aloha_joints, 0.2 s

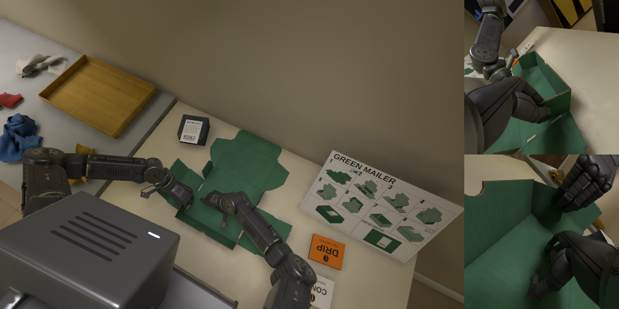R joints 33 12 -78 75 59 -43 -38, 368 90 1, 0 -1 -100, 0 100 -1, 32, tips 13 9 91, 13 70 91, 5 37 62, -8 34 56, -18 33 50. L joints 31 63 -75 111 85 -39 -60, 313 182 72, 0 0 -100, 1 100 0, 0, tips 14 -33 104, 15 -43 104, 3 -44 106, -12 -44 103, -22 -40 91. Torso joints 850. Base. Camera 141 -112 1036, 41 22 -89, 48 -88 1
[0.535, 1.100, -1.318, 1.936, 1.481, -0.675, -1.039, 0.00, 0.014, -0.033, 0.104, 0.015, -0.043, 0.104, 0.003, -0.044, 0.106, -0.012, -0.044, 0.103, -0.022, -0.040, 0.091, 0.585, 0.206, -1.354, 1.301, 1.027, -0.752, -0.661, 0.40, 0.013, 0.009, 0.091, 0.013, 0.070, 0.091, 0.005, 0.037, 0.062, -0.008, 0.034, 0.056, -0.018, 0.033, 0.050, 0.850, 0.000, 0.000, 0.000]

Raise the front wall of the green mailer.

[0.550, 1.028, -1.305, 1.813, 1.536, -0.690, -1.117, 0.00, 0.014, -0.060, 0.090, 0.016, -0.031, 0.099, 0.004, -0.034, 0.100, -0.009, -0.037, 0.099, -0.023, -0.040, 0.091, 0.582, 0.197, -1.359, 1.276, 1.028, -0.750, -0.669, 0.46, 0.015, 0.007, 0.091, 0.012, 0.078, 0.094, 0.006, 0.037, 0.062, -0.009, 0.034, 0.055, -0.018, 0.033, 0.049, 0.849, 0.000, 0.000, 0.000]
